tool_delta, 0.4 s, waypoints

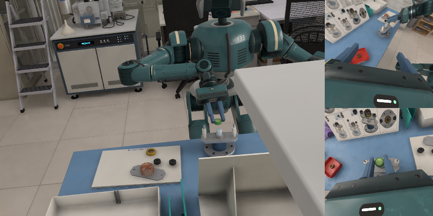R 134 590 958, 10 59 -80, -99 1 -12, 26. L 466 514 1041, -81 46 -37, -39 4 92, 110. Camera 719, -5 48 87, 99 10 0

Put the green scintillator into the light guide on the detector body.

R493500517500500500496 L500500500
